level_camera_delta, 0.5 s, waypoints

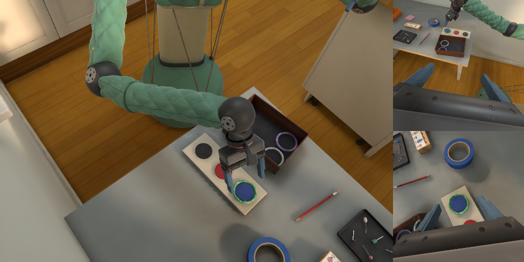R 183 799 289, 24 84 -48, -89 0 -45, 86. L 424 585 772, -45 66 -60, -71 13 69, 110. Camera 894, 5 88 48, 100 -6 0

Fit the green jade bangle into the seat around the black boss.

R513533495500500500500 L500500500500500500500
